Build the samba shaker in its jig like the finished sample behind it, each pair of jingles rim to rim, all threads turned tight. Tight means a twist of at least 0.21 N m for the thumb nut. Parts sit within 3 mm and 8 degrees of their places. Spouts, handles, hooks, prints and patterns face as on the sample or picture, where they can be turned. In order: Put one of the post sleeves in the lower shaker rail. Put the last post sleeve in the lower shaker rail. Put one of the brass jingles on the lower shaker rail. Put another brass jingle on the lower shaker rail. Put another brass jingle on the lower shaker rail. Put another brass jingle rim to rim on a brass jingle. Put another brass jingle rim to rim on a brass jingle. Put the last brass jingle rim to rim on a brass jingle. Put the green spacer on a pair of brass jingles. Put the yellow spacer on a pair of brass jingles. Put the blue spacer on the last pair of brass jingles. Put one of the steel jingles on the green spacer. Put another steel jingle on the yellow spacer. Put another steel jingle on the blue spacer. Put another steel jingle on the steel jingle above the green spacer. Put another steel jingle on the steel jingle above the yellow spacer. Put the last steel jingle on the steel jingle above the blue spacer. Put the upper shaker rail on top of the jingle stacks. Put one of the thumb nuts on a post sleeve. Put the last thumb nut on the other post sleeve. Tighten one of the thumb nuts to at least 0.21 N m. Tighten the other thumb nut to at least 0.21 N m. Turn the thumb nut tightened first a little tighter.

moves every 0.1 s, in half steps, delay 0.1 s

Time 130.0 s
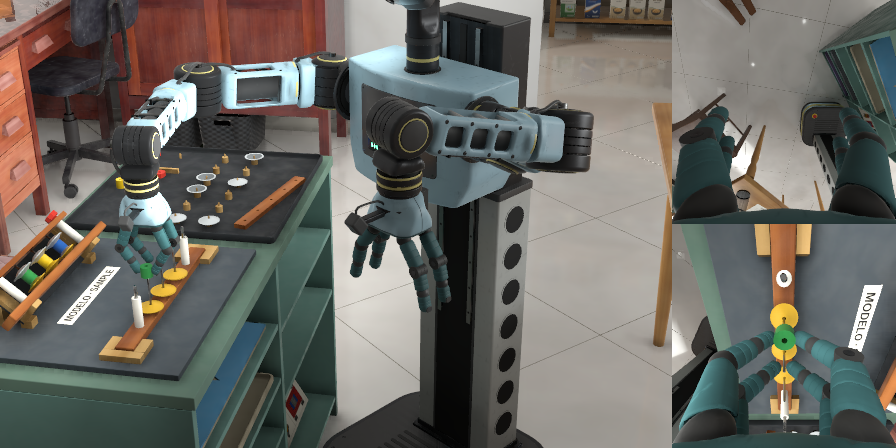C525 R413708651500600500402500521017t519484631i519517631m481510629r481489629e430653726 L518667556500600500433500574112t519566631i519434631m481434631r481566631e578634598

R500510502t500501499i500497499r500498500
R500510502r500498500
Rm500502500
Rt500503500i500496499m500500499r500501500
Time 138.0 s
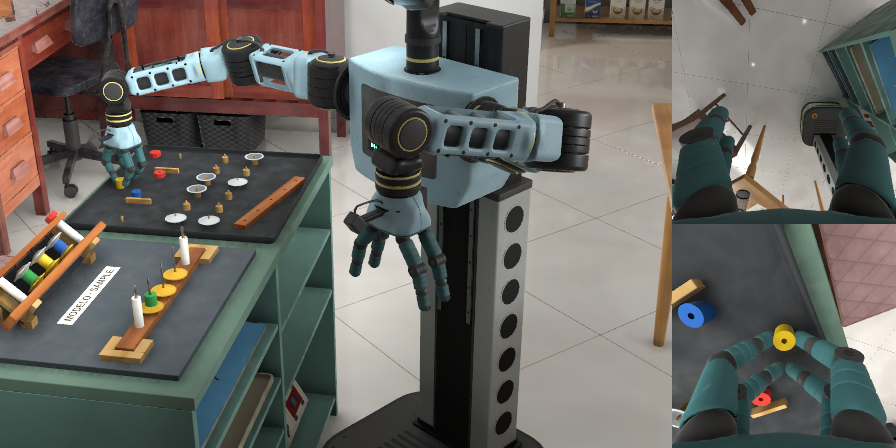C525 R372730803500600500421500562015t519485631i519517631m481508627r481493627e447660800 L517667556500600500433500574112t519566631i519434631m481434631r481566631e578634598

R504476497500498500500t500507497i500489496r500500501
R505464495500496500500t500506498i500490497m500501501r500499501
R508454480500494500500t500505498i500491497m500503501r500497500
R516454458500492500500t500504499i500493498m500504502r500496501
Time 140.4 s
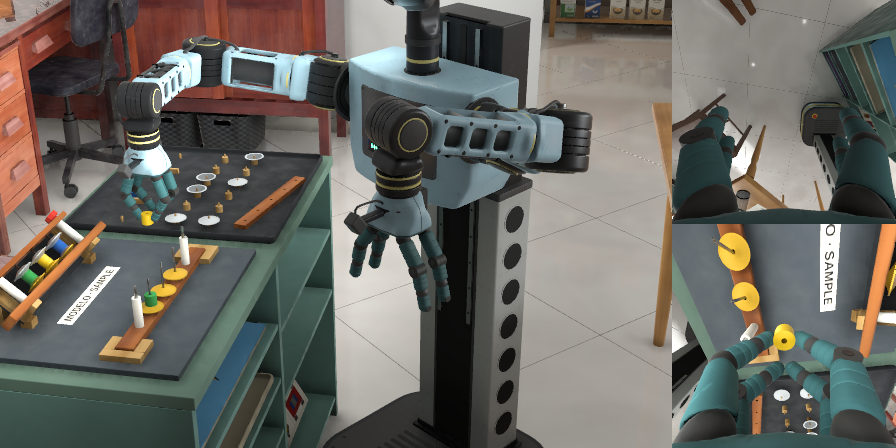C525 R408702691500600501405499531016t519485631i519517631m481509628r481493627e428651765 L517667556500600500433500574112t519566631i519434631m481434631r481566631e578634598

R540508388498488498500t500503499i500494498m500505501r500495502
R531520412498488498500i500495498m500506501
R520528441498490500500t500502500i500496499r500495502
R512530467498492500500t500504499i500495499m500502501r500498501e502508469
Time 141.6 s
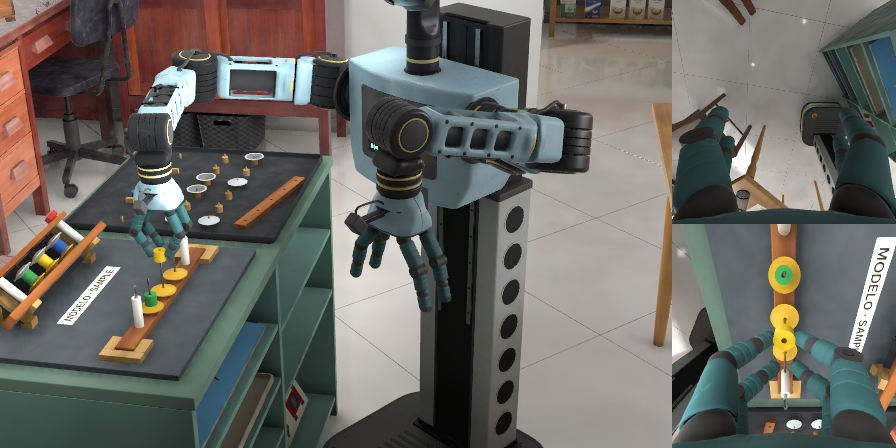C525 R417707666500600500402500521017t519484631i519517631m481515630r481488630e427651742 L518667556500600500433500574112t519566631i519434631m481434631r481566631e578634598

R501500504t500505498r500502499
hold
Rm500499500r500501500
Rt500503499i500494498m500501500r500499500
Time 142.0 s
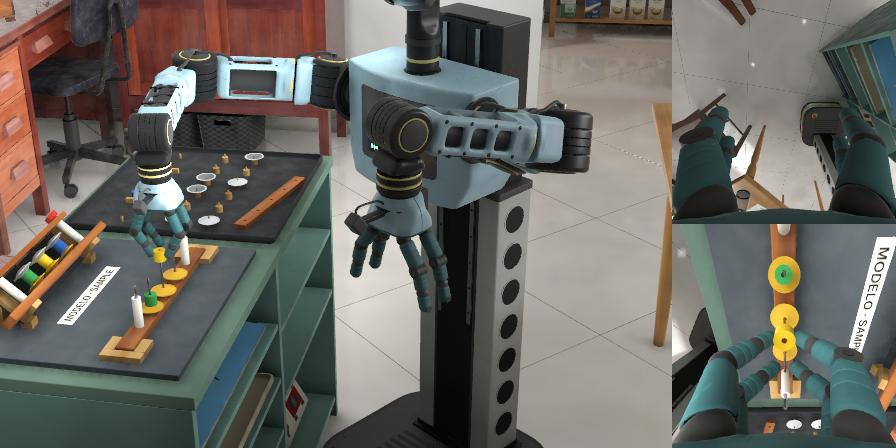C525 R417707666500600500402500521016t519484631i519517631m481513630r481488629e426651742 L518667556500600500433500574112t519566631i519434631m481434631r481566631e578634598

hold
hold
R500500502t500504499i500493498m500499500r500501500
R500502502i500492497m500498499r500502499
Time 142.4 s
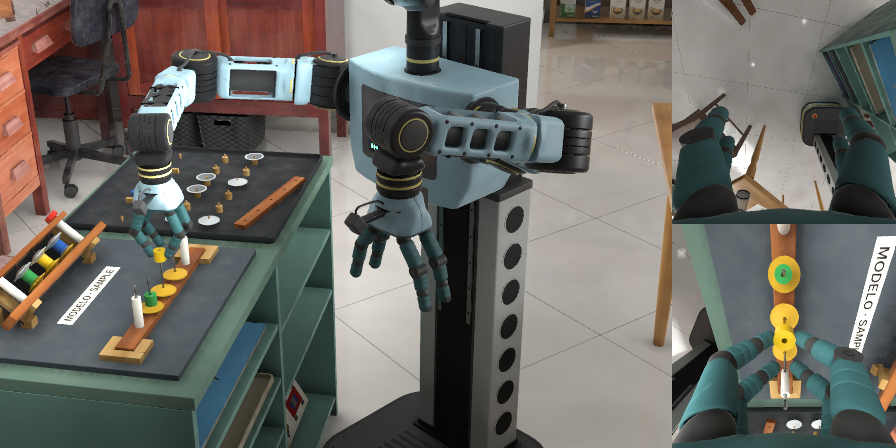C525 R417707666500600500402500521016t519484631i519517631m481514630r481488629e426651742 L518667556500600500433500574112t519566631i519434631m481434631r481566631e578634598

R500504502t500505498i500491497m500497499r500503499
R500506502m500498499
R500508502i500492498m500499500r500501500
R501510504
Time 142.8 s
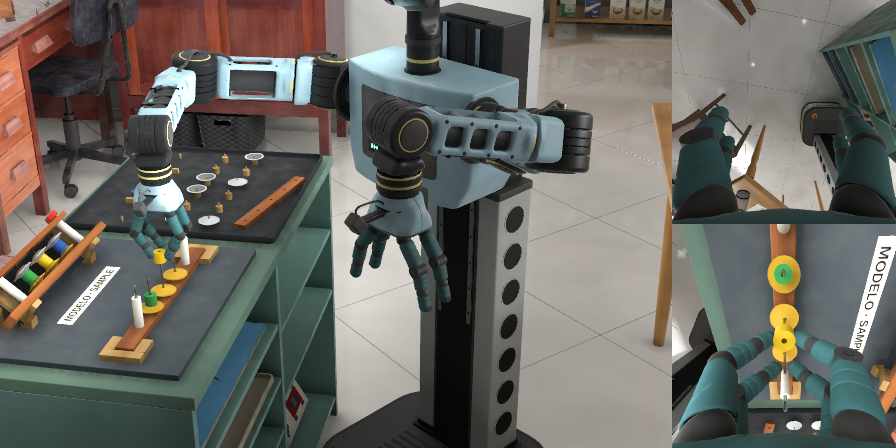C525 R416708666500600500402500521016t519484631i519517631m481512629r481490628e426651742 L518667556500600500433500574112t519566631i519434631m481434631r481566631e578634598

R501510504i500491497m500499500r500501500
hold
hold
Ri500492497m500501500r500499500
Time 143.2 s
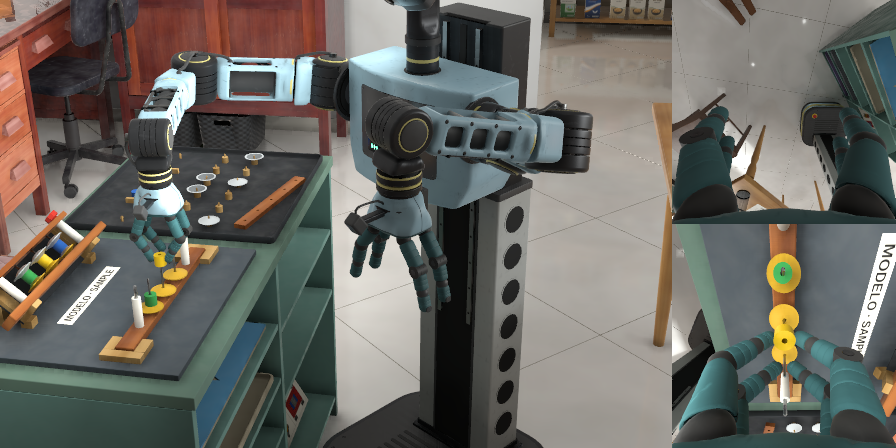C525 R416710666500600500402500521016t519484631i519517631m481511629r481491628e426652743 L518667556500600500433500574112t519566631i519434631m481434631r481566631e578634598

Rt500504499
Ri500493498r500499501
R502502502i500492498
R502520502t500505498i500492497
R500542502
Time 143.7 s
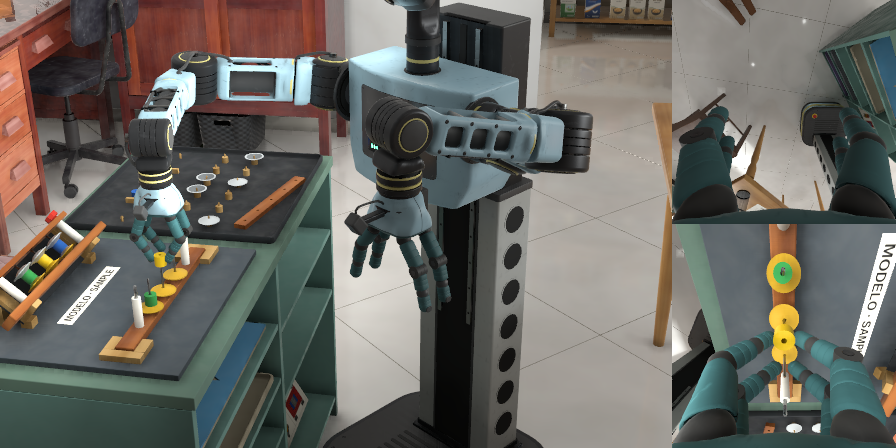C525 R416710666500600500402500521016t519484631i519517631m481512629r481490629e426652743 L518667556500600500433500574112t519566631i519434631m481434631r481566631e578634598

R500558502
R500560502t500503499i500495498
R500544502t500501500i500498500
R500524502t500499500i500501500m500501500r500499500
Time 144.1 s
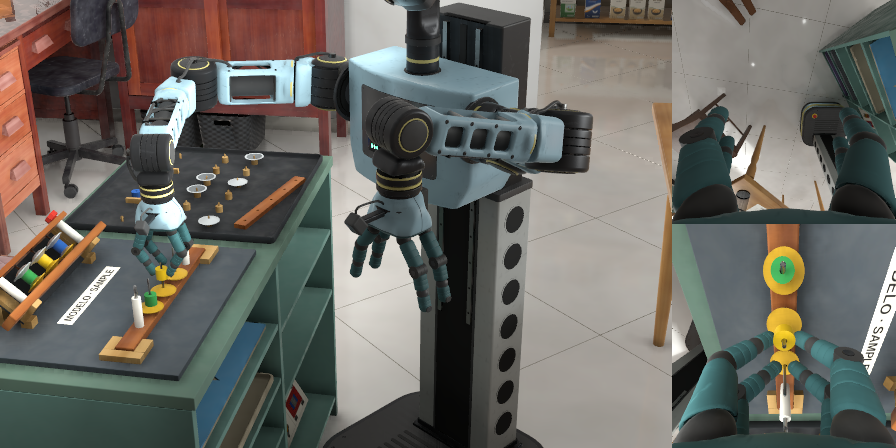C525 R416718666500600501402500521016t519484631i519517631m481512629r481490629e426655742 L518667556500600500433500574112t519566631i519434631m481434631r481566631e578634598

Rt500497500i500503500m500503500r500496500
Rt500495500i500505500m500506500r500494500
Rt500492500i500507500m500509501r500489501
Rt500494500i500505500m500508501r500490501
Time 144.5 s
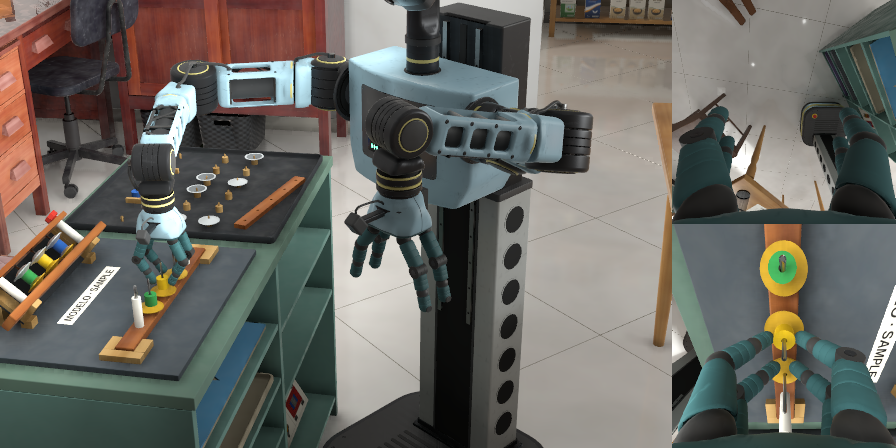C525 R416721666500600500402500521022t519481631i519519631m481514629r481487629e426657742 L518667556500600500433500574112t519566631i519434631m481434631r481566631e578634598

Rt500497500m500507502r500492501
Rr500495501
R502494502
R502486502
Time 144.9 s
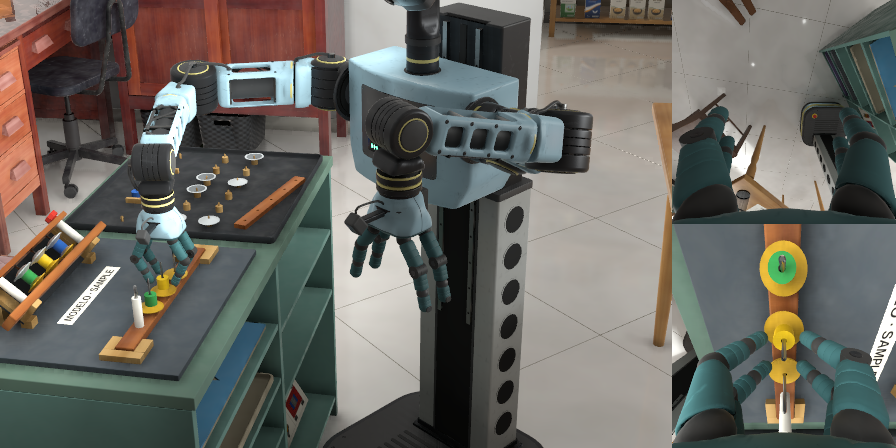C525 R416721666500600500402500521032t519476631i519524631m481523631r481478630e426657742 L518667556500600500433500574112t519566631i519434631m481434631r481566631e578634598

R502470502
R500454502
R500434510
R496418521
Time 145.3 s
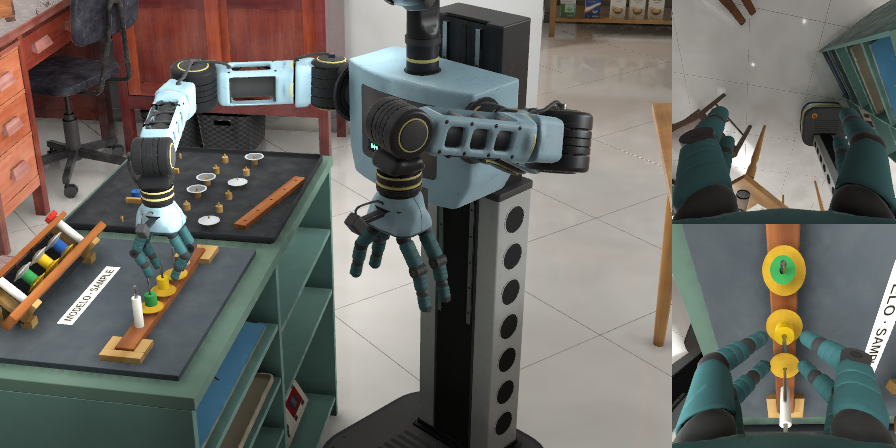C525 R416717666500600500402500521032t519476631i519524631m481523631r481476631e426655742 L518667556500600500433500574112t519566631i519434631m481434631r481566631e578634598

R488420551e499470545
R476438591e500478580
R467462625e506488609
R459482647
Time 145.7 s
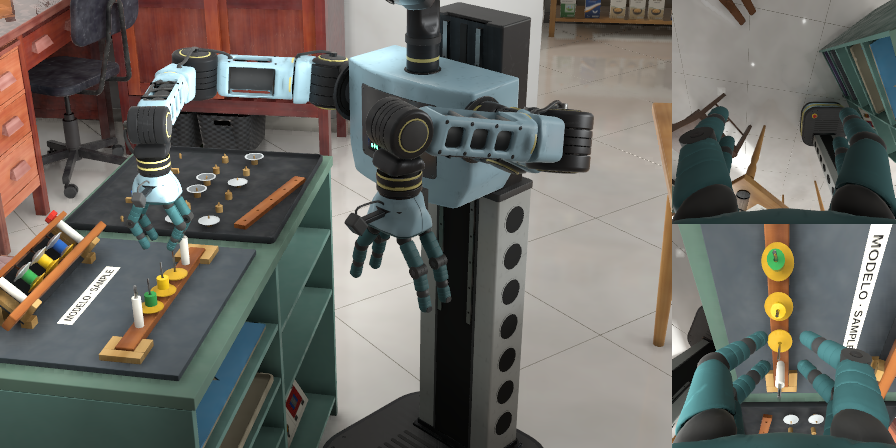C525 R414704676500600500402500521032t519476631i519524631m481523631r481476631e426650755 L518667556500600500433500574112t519566631i519434631m481434631r481566631e578634598

R457496658
R458506660
R458516660
R458524660
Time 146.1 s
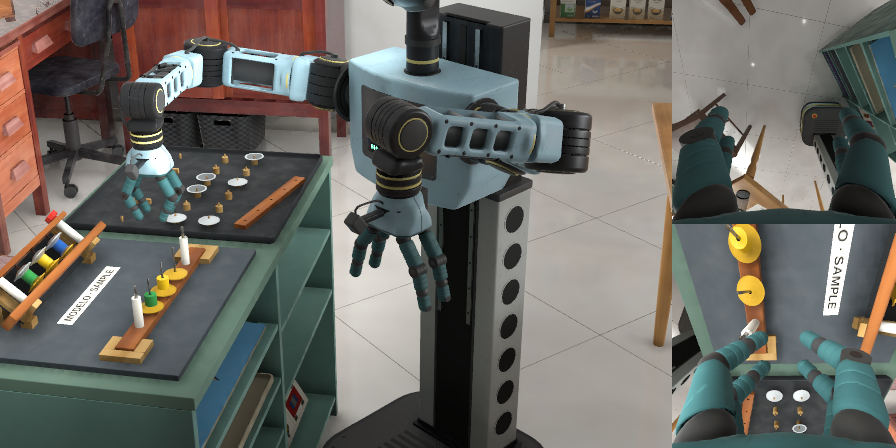C525 R407703698500600499402500521032t519476631i519524631m481523631r481476631e430652772 L517667556500600500433500574112t519566631i519434631m481434631r481566631e578634598

R458528660
R458530660
R459530658
R459530658
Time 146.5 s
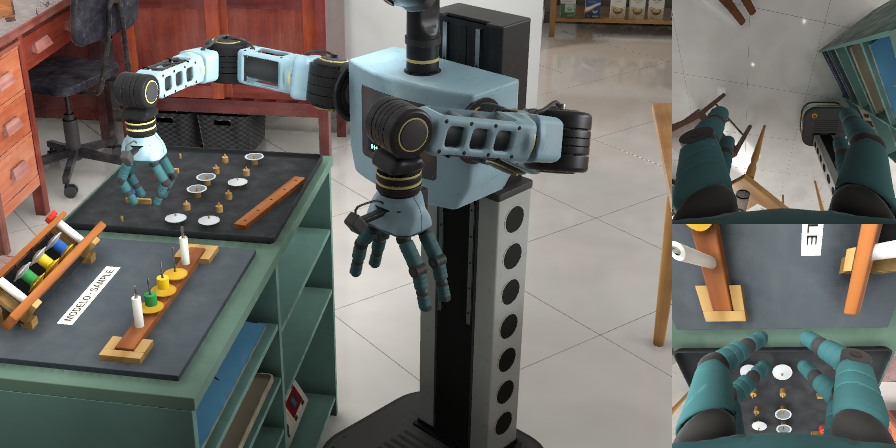C525 R400707724500600499402500521032t519476631i519524631m481523631r481476631e439657791 L517667556500600500433500574112t519566631i519434631m481434631r481566631e578634598

R459530658
R458532660
R457530658502502502500
R459530656
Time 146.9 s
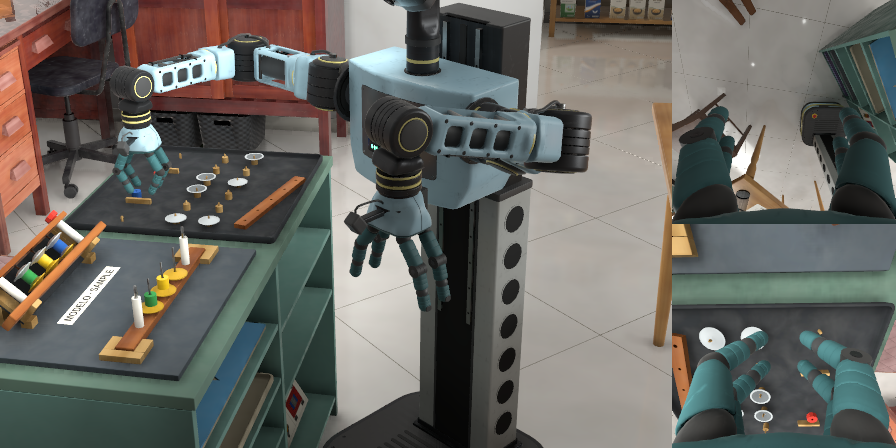C525 R393712751500600499402501521032t519476631i519524631m481524631r481476631e450660802 L517667556500600500433500574112t519566631i519434631m481434631r481566631e578634598

R463530645e531508520
R468530629e519508512
R473534606e509506506
R480538582e505502503
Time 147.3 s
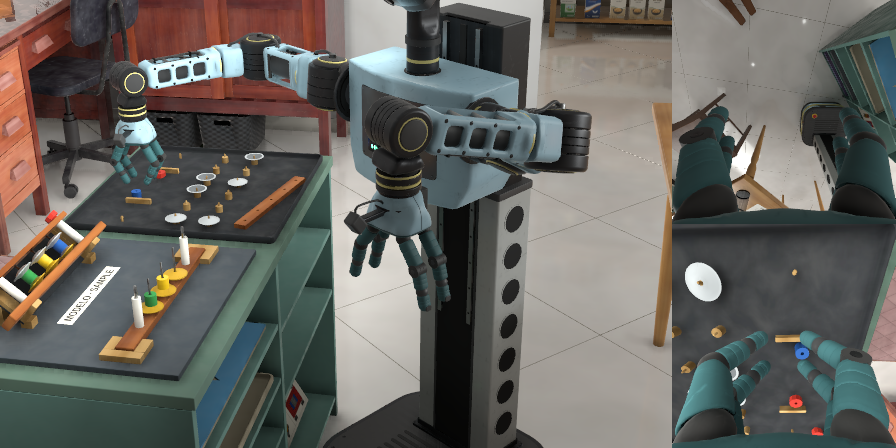C525 R386717775500600499402501522032t519476631i519524631m481524631r481476631e456661807 L517667556500600500433500574112t519566631i519434631m481434631r481566631e578634598

R487540556e498504498
R494536530
R499524513
R501514504
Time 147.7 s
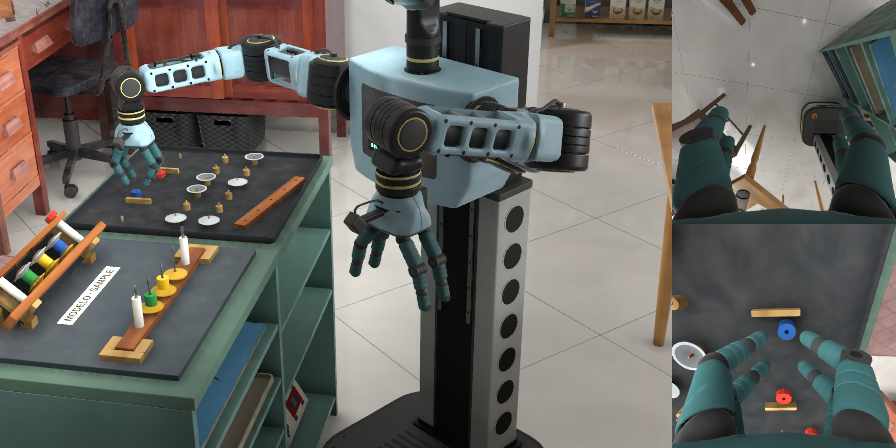C525 R383724786500600500402500522032t519476631i519524631m481524631r481476631e456661807 L517667556500600500433500574112t519566631i519434631m481434631r481566631e578634598

hold
hold
hold
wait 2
R504498497
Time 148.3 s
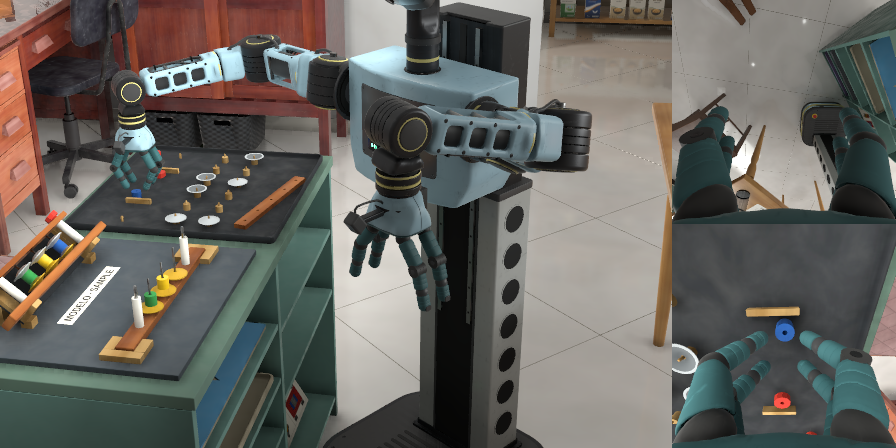C525 R383726786500600500402500522032t519476631i519524631m481524631r481476631e456662807 L517667556500600500433500574112t519566631i519434631m481434631r481566631e578634598

R504496497
hold
hold
hold
R500508500
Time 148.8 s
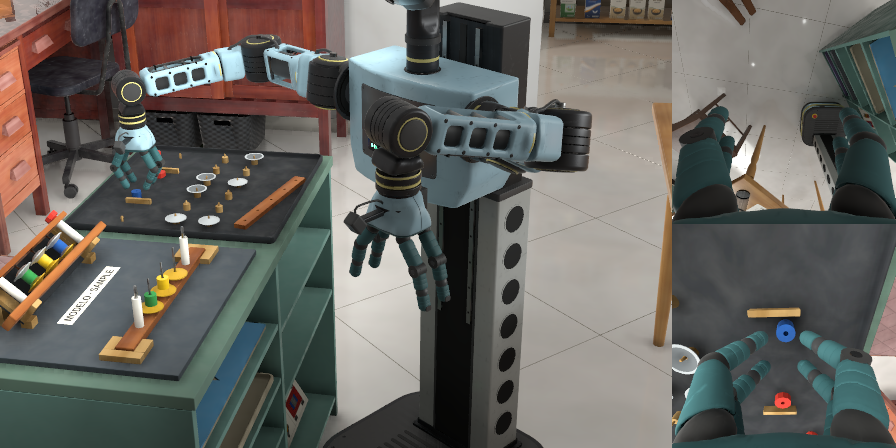C525 R383725786500600500402500522032t519476631i519524631m481524631r481476631e456661807 L517667556500600500433500574112t519566631i519434631m481434631r481566631e578634598

R498516502
R498522502
R500522502t500505500i500494500m500495500r500505500
R502518502
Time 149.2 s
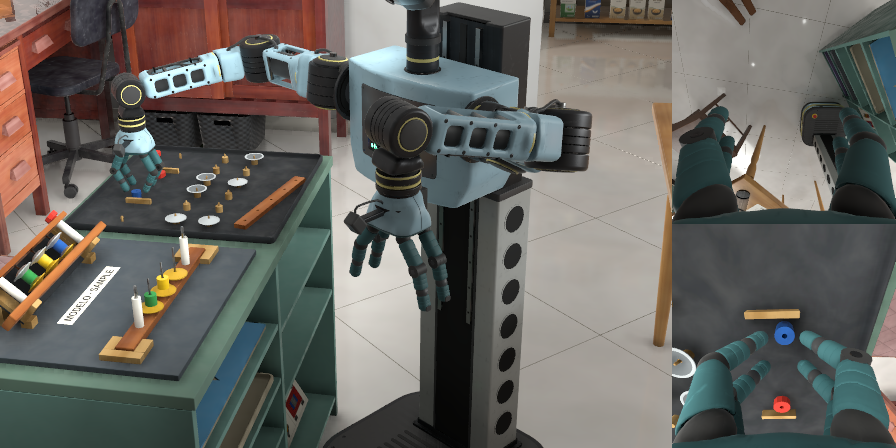C525 R382728786500600500402500522032t519476631i519524631m481524631r481476631e456661807 L517667556500600500433500574112t519566631i519434631m481434631r481566631e578634598

R502512500t500505500m500495500
Rt500505500i500495500m500495500r500505500
Rt500502499i500496499m500497499r500503499
Rt500505498i500491497m500492497r500508497
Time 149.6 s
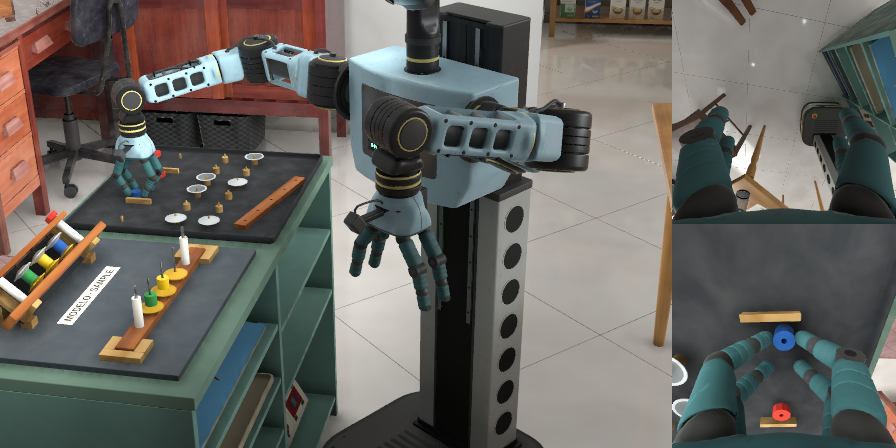C525 R382730786500600500402500522021t519482631i519519631m481518631r481481631e455661806 L517667556500600500433500574112t519566631i519434631m481434631r481566631e578634598

Rt500501499i500497499m500498499r500502499
Rt500505499i500493498m500494498r500506499
Rt500508498i500489496m500491497r500508498
Ri500488496m500490497r500509497
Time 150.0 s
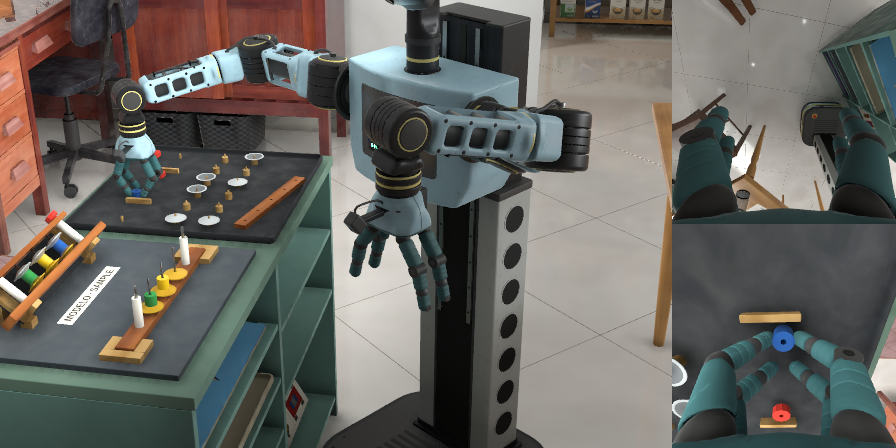C525 R382730786500600500402500522017t519483630i519516631m481514630r481486629e455661806 L517667556500600500433500574112t519566631i519434631m481434631r481566631e578634598

Rt500508497i500487495r500507497
R502496502
R502488502t500507498
R502476500i500488496m500498499r500502499
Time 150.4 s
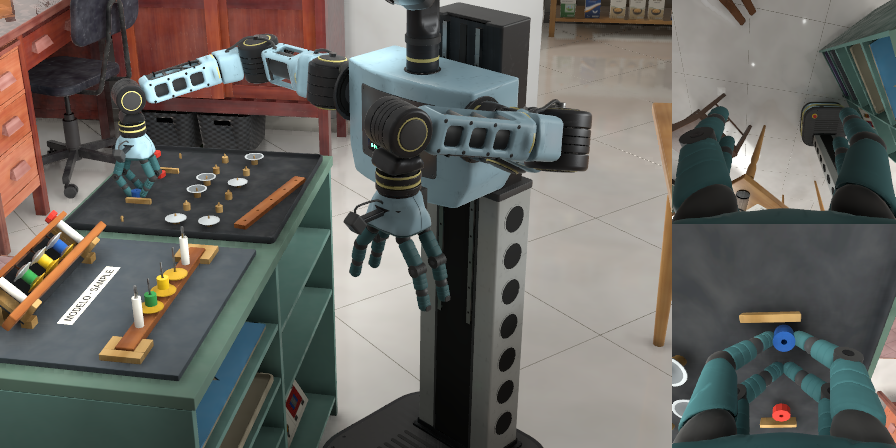C525 R382730786500600500402500522015t519484630i519516631m481506627r481493627e455661806 L517667556500600500433500574112t519566631i519434631m481434631r481566631e578634598

R503464495
R508456482m500499500
R516452460t500506498i500489496r500501500
R525454435i500490496m500501500
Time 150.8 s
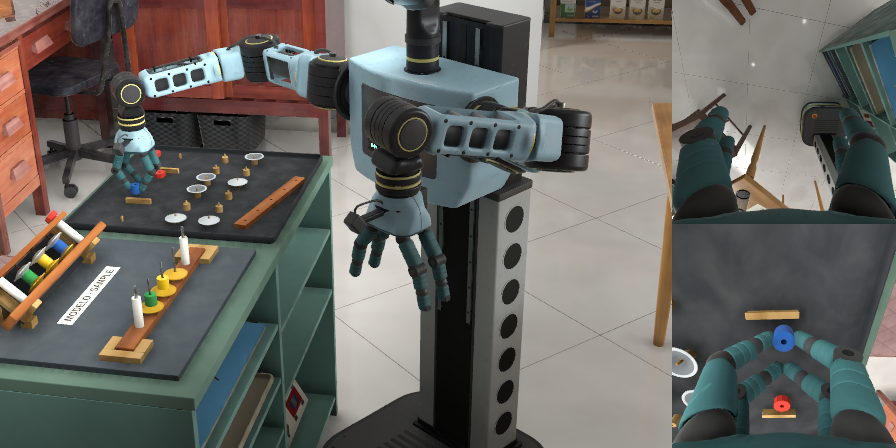C525 R383725785500600500402500522015t519484630i519516631m481506627r481493627e456661807 L517667556500600500433500574112t519566631i519434631m481434631r481566631e578634598

R533460412i500491497r500500501
R541466393t500505498m500501500r500499500
R546468376i500492497
R552466365r500499500
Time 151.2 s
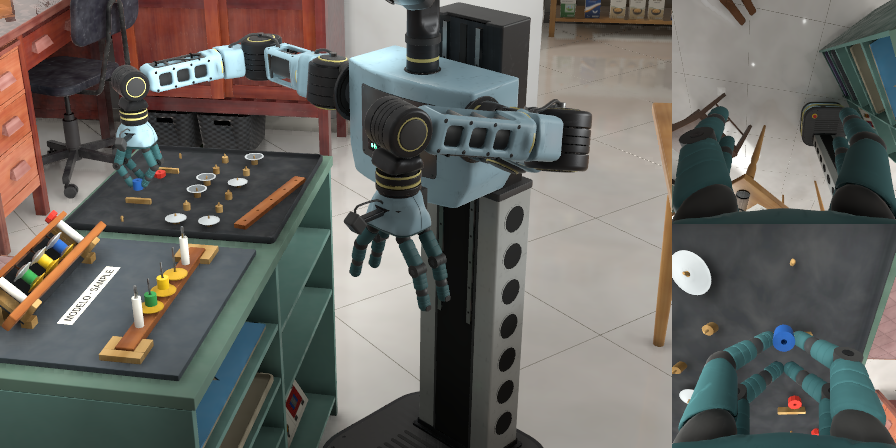C525 R387718772499600501402499522016t519484630i519516631m481507628r481492628e456661807 L517667556500600500433500574112t519566631i519434631m481434631r481566631e578634598

R553464354i500491497
R557464349t500507498i500488496m500497499r500503499
R556464345498498498500t500508498i500487496m500496499r500504499
R558462347i500487495
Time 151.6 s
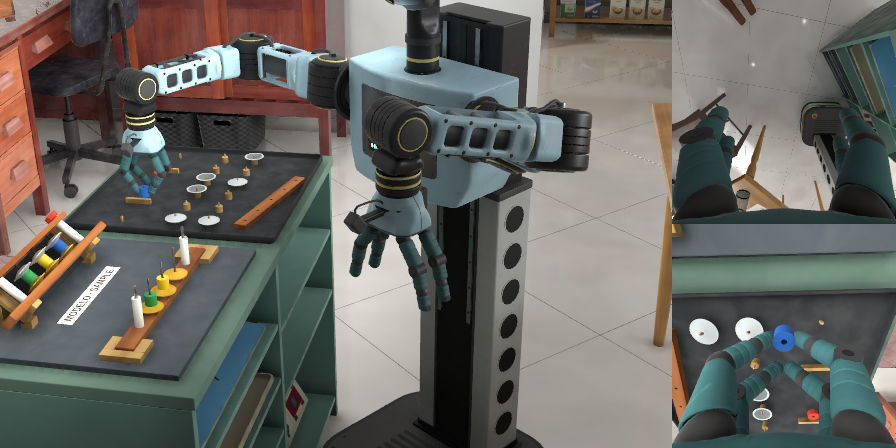C525 R396713749499600501402499522016t519484630i519516631m481507628r481492628e450659802 L517667556500600500433500574112t519566631i519434631m481434631r481566631e578634598

R558462345
R558462347t500506498i500490496m500499500r500501500e431476412 Le498498500
R556464347t500504499i500492498m500502501r500498501e432472398
R556464347t500503499i500494498m500504501r500496501e438468390
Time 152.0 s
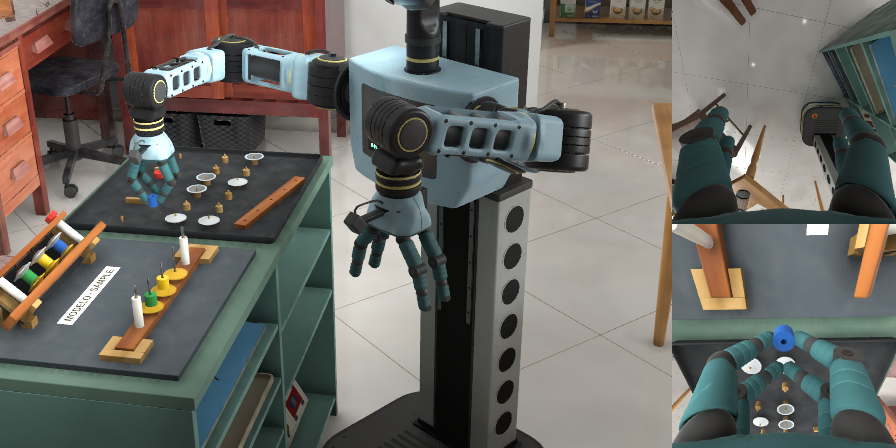C525 R406706719500600501402500521015t519484631i519516631m481506628r481492628e436655787 L517667556500600500433500574112t519566631i519434631m481434631r481566631e578633598

R557468349t500502500i500496499m500505502r500495502e444470379
R554476358i500496499m500505502r500495502e457468380
R549486371t500502499i500497499m500504501r500496501e468474384
R540502396t500502499
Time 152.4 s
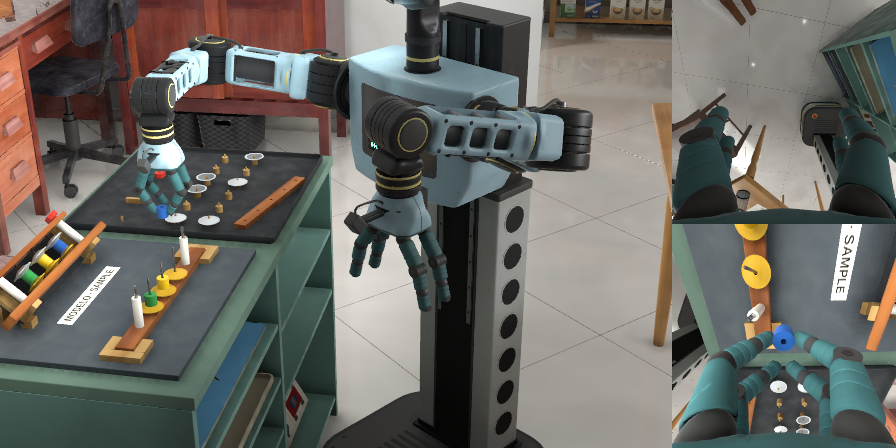C525 R414701697500600501402500521017t519483631i519516631m481510630r481488630e430651772 L517667556500600500433500574112t519566631i519434631m481434631r481566631e578633598

R529522424i500498499m500502500r500498500
R517534454t500503499i500495499m500499500r500501500
R508536478t500506498i500491497m500495498r500505498
R503526493t500507498i500488496m500492497r500508497
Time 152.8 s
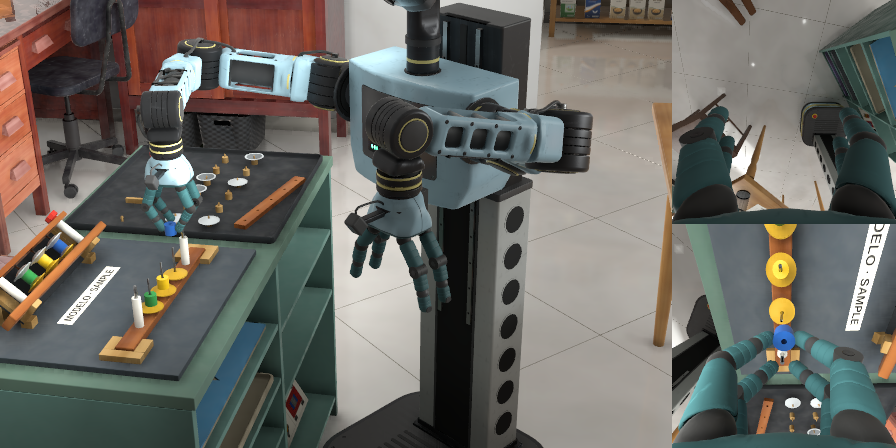C525 R419704683500600501402500521017t519483631i519517631m481513630r481486630e427650759 L518667556500600500433500574112t519566631i519434631m481434631r481566631e578634598

R502516500
Ri500489496m500496499r500504499
Rt500505499i500491497m500500501r500500501
Rt500504499i500493498m500503501r500498501
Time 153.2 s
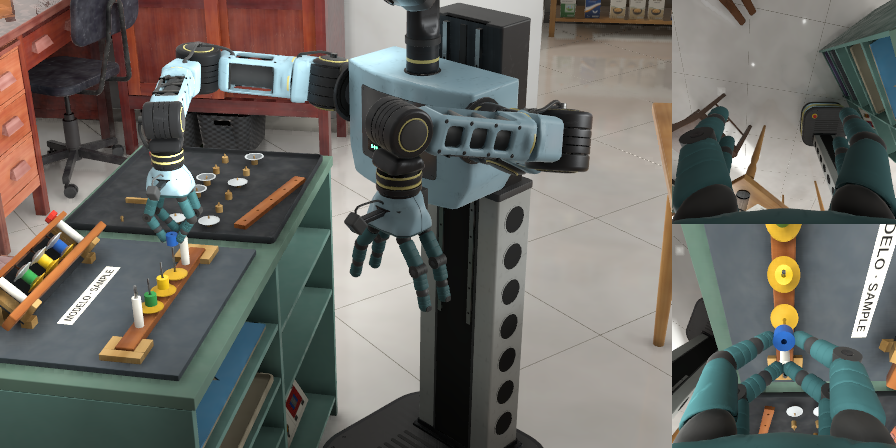C525 R420707681500600500402500521016t519484631i519516631m481507628r481492628e426651758 L518667556500600500433500574112t519566631i519434631m481434631r481566631e578634598

R500498502t500503499i500495498m500504501r500496501
Rt500503499m500505501r500496501
Rt500502499i500496499r500496501
Ri500497499m500503501r500496501
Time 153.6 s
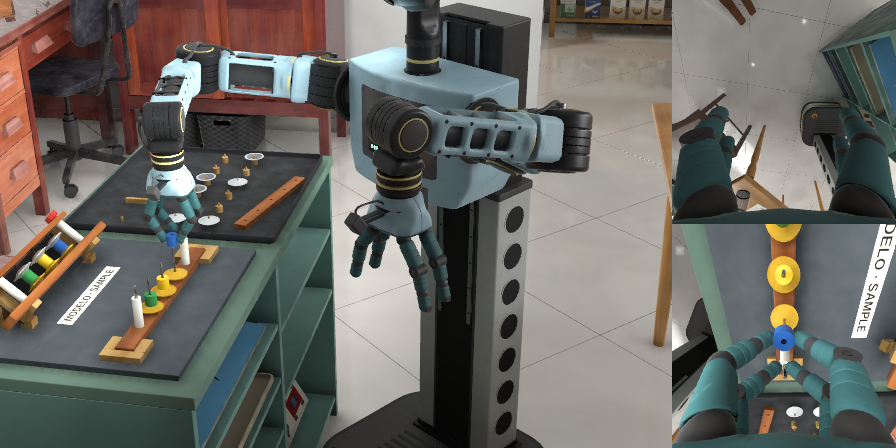C525 R420707681500600500402500521016t519484631i519517631m481511629r481489629e426651758 L518667556500600500433500574112t519566631i519434631m481434631r481566631e578634598

R499498504t500503499i500495498m500501500r500499500
Rt500505498i500492497m500497499r500503499
Rt500507498i500489496m500494498r500506498
Rt500508498i500488496m500493498r500507498
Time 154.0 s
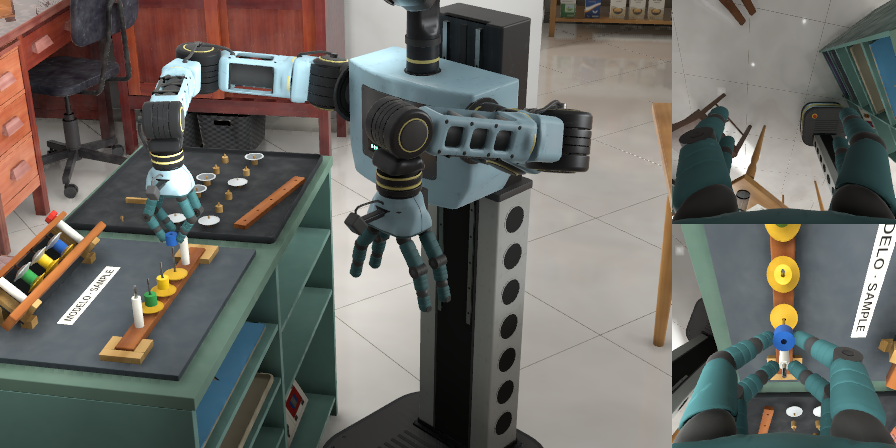C525 R419707682500600500402500521016t519484631i519516631m481512629r481487630e426651758 L518667556500600500433500574112t519566631i519434631m481434631r481566631e578634598

Rr500506498
R502500502t500506498i500489496m500498499r500502499
Rt500504499i500493498m500503501r500498501
R502502500t500503499i500494499m500504502r500496502
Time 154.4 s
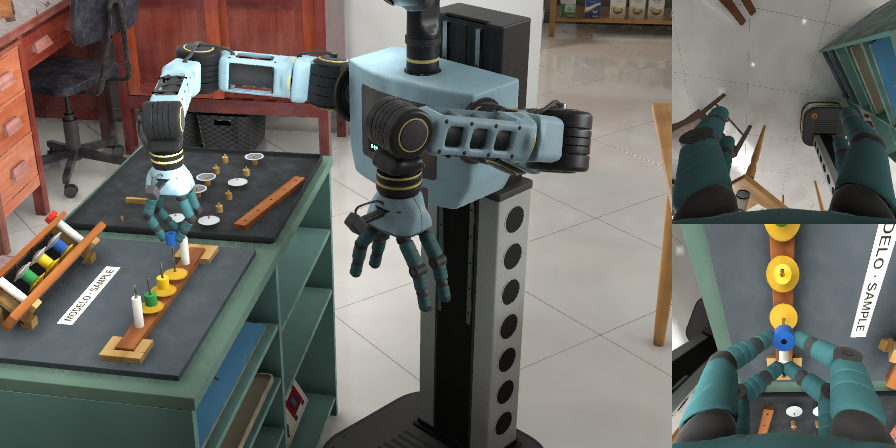C525 R419707682500600500402500521015t519484631i519516631m481507628r481492628e426651758 L518667556500600500433500574112t519566631i519434631m481434631r481566631e578634598

R502504500t500502499i500496499m500505502r500495502
R502508500m500504502r500495502
R502510502t500501500i500496499m500504501r500496501
R502512502i500497499
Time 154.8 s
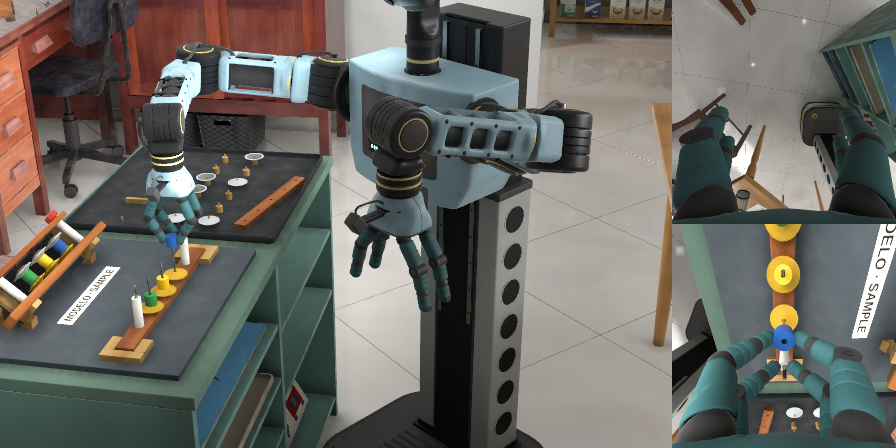C525 R420708681500600500402500521017t519484631i519517631m481511630r481488630e426652758 L518667556500600500433500574112t519566631i519434631m481434631r481566631e578634598

R502510502
R502508502t500502499r500499500
Rr500499500
Rm500501500
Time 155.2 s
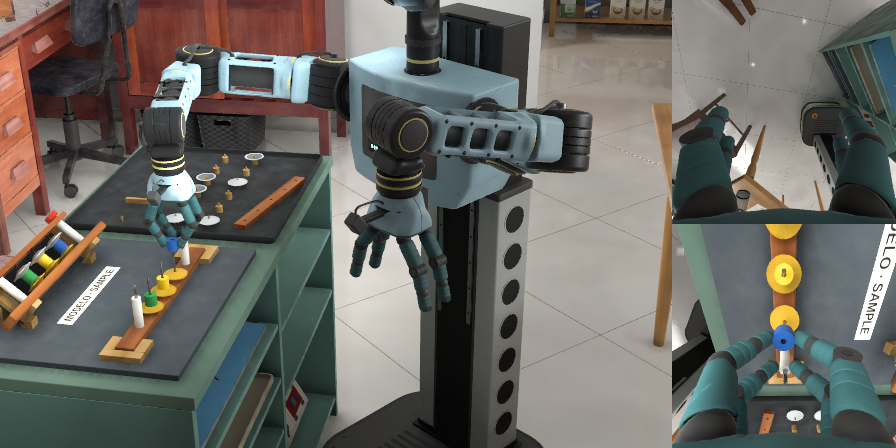C525 R420710681500600500402500521017t519483631i519517631m481513630r481486630e426652758 L518667556500600500433500574112t519566631i519434631m481434631r481566631e578634598

Rt500503499i500495498m500499499r500501499
Rt500505498i500492497m500495498r500505498
Rt500506498i500490497m500493498r500507498
R500510502t500508498i500488496m500492498r500508498
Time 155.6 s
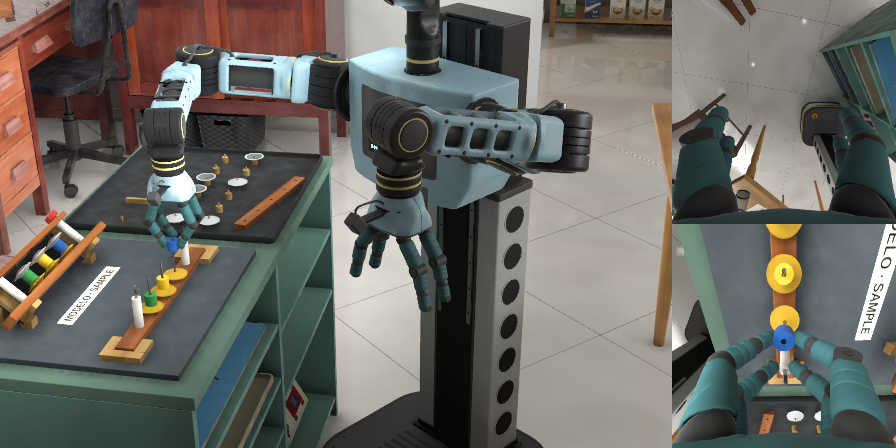C525 R420710681500600500402500521016t519484631i519516631m481512629r481488629e426652758 L518667556500600500433500574112t519566631i519434631m481434631r481566631e578634598

R500532502m500494498r500506498
R500552502t500506498i500489496m500497499r500503499
R500562502t500505498i500492497m500501500r500498500
R502554502t500502499i500496499r500499500
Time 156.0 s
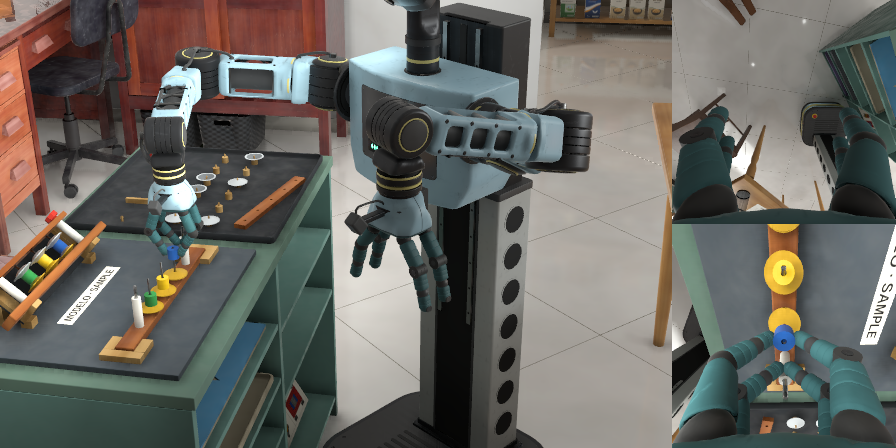C525 R420716681500600500402500521015t519484631i519516631m481507628r481493628e426654758 L518667556500600500433500574112t519566631i519434631m481434631r481566631e578634598

R502534502t500501500i500499500m500499500r500501500
Rt500498500i500502500m500502500r500499500
Rt500496500i500504500m500504500r500496500
R500500502t500491500i500508499m500512501r500489501
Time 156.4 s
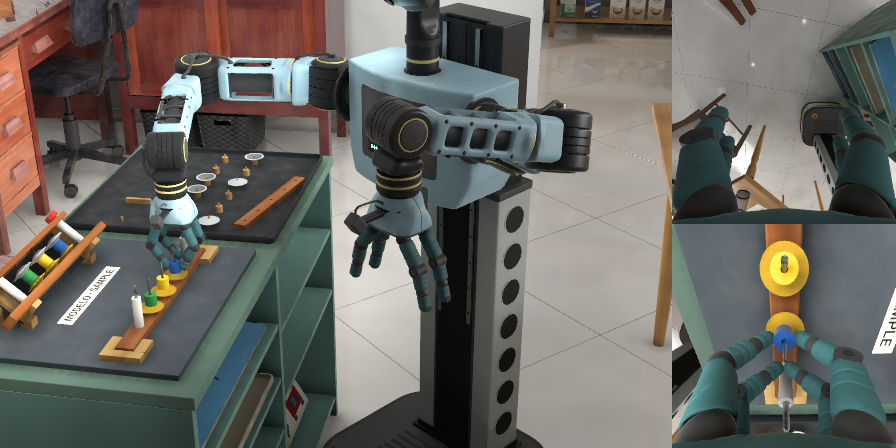C525 R420722681500600500402500521019t519483631i519518632m481508628r481492628e426657757 L518667556500600500433500574112t519566631i519434631m481434631r481566631e578634598

Rt500493500m500513502r500487502
Rt500496500i500504500m500512502r500489502
Rm500508502r500493502
Rr500495501
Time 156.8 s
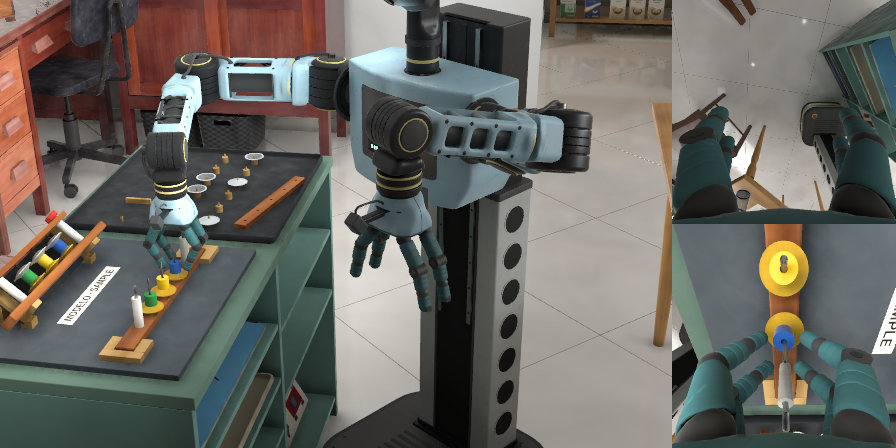C525 R420722681500600500402500521032t519476631i519524631m481520630r481480630e426657757 L518667556500600500433500574112t519566631i519434631m481434631r481566631e578634598

Rt500494502i500506502m500509503r500491503
Rt500481504i500519504m500521504r500479504
Rt500469502i500533502m500534502r500466502
Rt500467499i500536499m500536499r500464499
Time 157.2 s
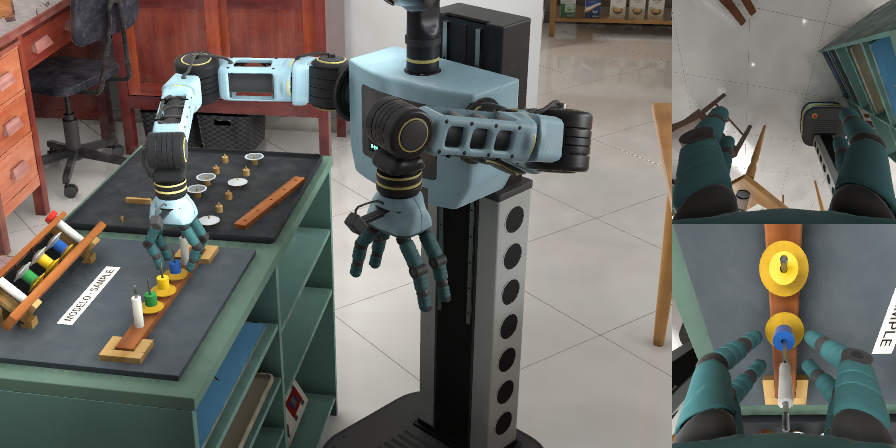C525 R420722681500600500402500521052t519465634i519533634m481533634r481467634e426657757 L518667556500600500433500574112t519566631i519434631m481434631r481566631e578634598

Rt500475496i500527496m500528496r500472496
Rt500486497
Rm500507498r500493498
Ri500503499
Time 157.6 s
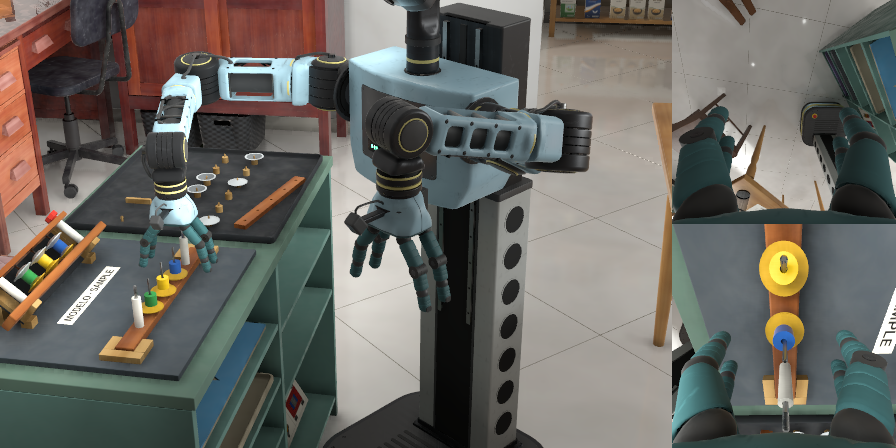C525 R420722681500600500402500521112t519435631i519564632m481564631r481436631e426657757 L518667556500600500433500574112t519566631i519434631m481434631r481566631e578634598

R500498502t500505500i500495500m500494500r500506500
R500492502t500512500i500488500m500488500r500512500
R500484502
R502472502t500511500i500489500m500489500r500511500
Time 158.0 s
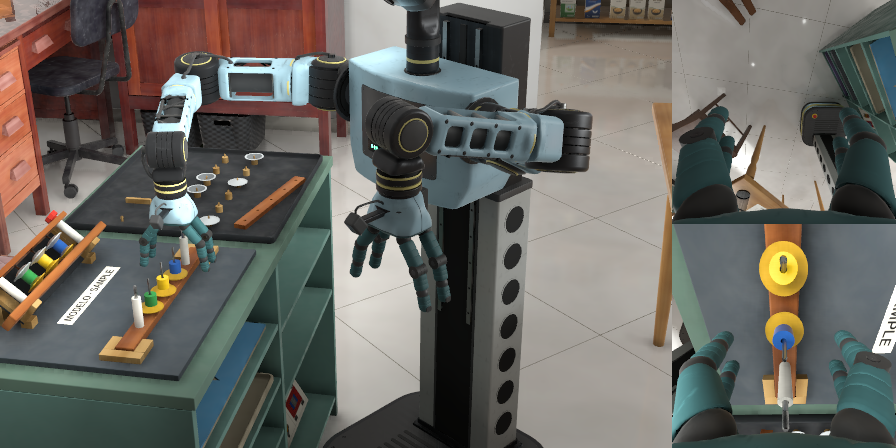C525 R420721681500600500402500521096t519444632i519556632m481556631r481443632e426656757 L518667556500600500433500574112t519566631i519434631m481434631r481566631e578634598

R502458502t500511500i500489500m500489500r500511500
R500442502t500511497i500489498m500489498r500511498e501474496
R501430504t500511492i500489493m500489493r500511493
R499420516t500514485i500488487m500488487r500512487
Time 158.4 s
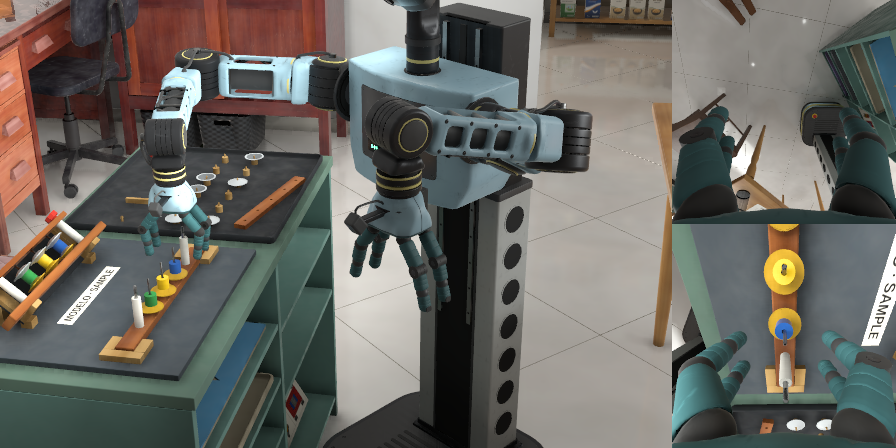C525 R420712681500600500402500521071t519457629i519544630m481544630r481456630e426653758 L518667556500600500433500574112t519566631i519434631m481434631r481566631e578634598

R499422537t500515484i500484483m500484483r500516483
R499444574t500512486i500486485m500486485r500514485
R498474607t500509491i500490489m500489489r500511489
R496500629t500503497i500493493m500493493r500507493
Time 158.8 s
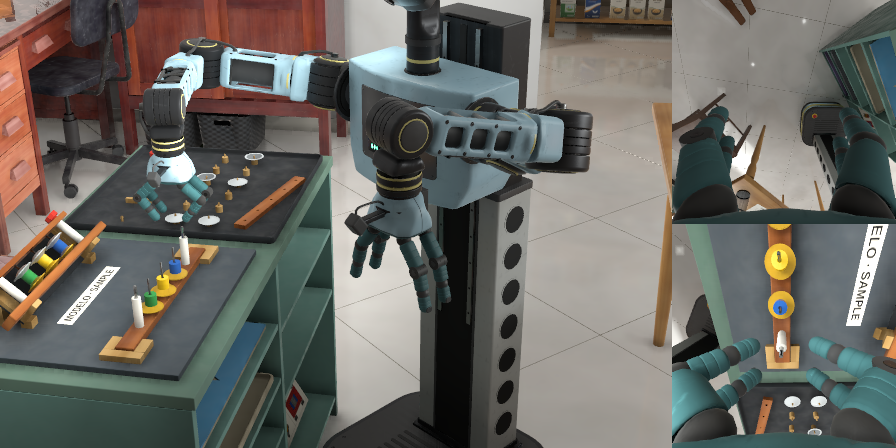C525 R419702689500600500402500521041t519472613i519529615m481529615r481471615e427651763 L518667556500600500433500574112t519566631i519434631m481434631r481566631e578634598

R496514638t500503498i500498497m500498497r500502497
R496524638t500501499i500498498m500498498r500502498
R496528638t500502499i500498500r500502500
R496530638t500499500i500501500m500501500r500499500
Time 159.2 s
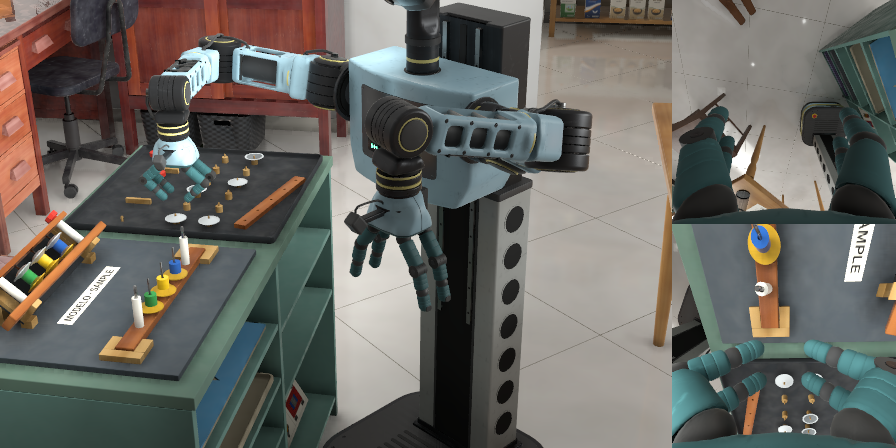C525 R418704711500600499402500521033t519475610i519525610m481525610r481475610e435654784 L518667556500600500433500574112t519566631i519434631m481434631r481566631e578634598

R496530638t500501499i500497499m500497499r500503499
R498530637t500500499i500501500m500500499r500499500
R498532637t500502499i500498499m500497499r500502499
R498530637t500499500i500501500m500501500r500499500e600528567
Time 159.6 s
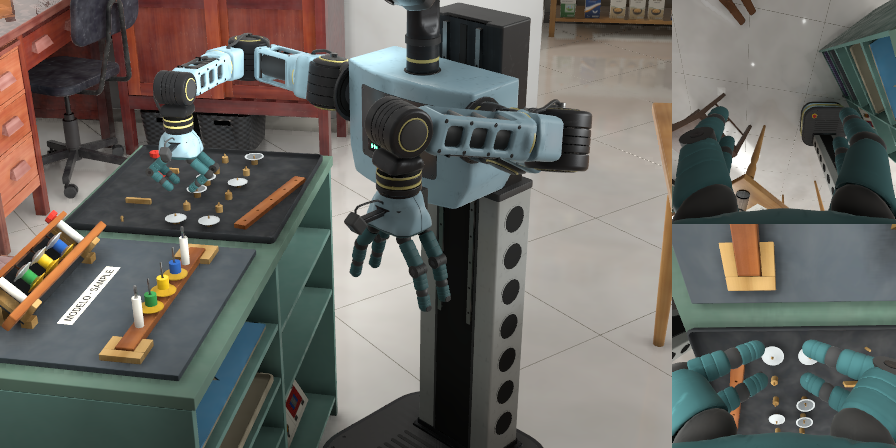C525 R417709734500600499402500521032t519476609i519524610m481524609r481476610e449659801 L518667556500600500433500574112t519566631i519434631m481434631r481566631e578634598

R496530638t500499500
R498530637
R497532635
R498530629
